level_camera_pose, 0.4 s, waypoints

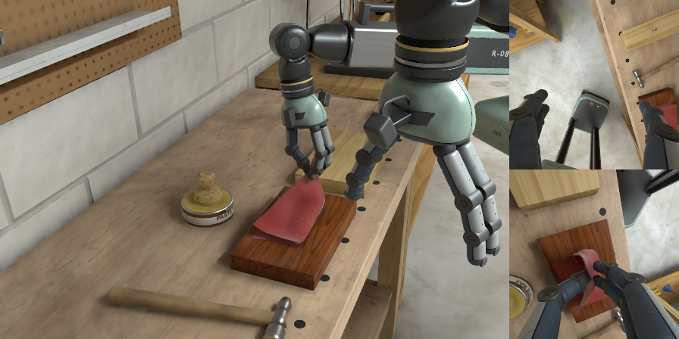R 85 487 907, 15 98 -12, 77 -20 -61, 0, tips 0 -9 146, 12 7 148, -12 4 148. L 143 300 453, 0 100 0, -67 0 75, 126, tips 0 75 145, 12 -74 147, -12 -74 147. Camera 615, -2 47 88, 100 5 0
R521622477515598488577480439000t500500500i500500500m500500500 L536575363500600500433500575126t500500500i500500500m500500500

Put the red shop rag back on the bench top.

R529620475518598506547496412000t500517493i500486493m500487494
